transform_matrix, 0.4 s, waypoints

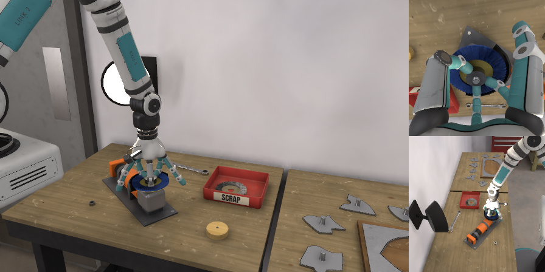R 473 -76 971, 0 0 -100, 75 66 0, 32, tips 0 -25 132, 93 -30 143, 13 19 132, -14 18 132, -98 -32 141. Base. Camera -221 -683 1480, 80 47 -37, 51 -86 0
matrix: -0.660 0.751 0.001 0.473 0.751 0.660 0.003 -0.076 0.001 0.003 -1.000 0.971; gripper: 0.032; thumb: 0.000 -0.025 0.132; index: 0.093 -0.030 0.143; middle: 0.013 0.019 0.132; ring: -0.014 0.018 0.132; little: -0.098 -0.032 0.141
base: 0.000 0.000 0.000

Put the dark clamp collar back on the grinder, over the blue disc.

matrix: -0.660 0.751 0.002 0.473 0.751 0.660 0.002 -0.075 0.001 0.003 -1.000 0.970; gripper: 0.028; thumb: 0.000 -0.024 0.132; index: 0.094 -0.031 0.143; middle: 0.012 0.017 0.131; ring: -0.013 0.018 0.131; little: -0.100 -0.032 0.140
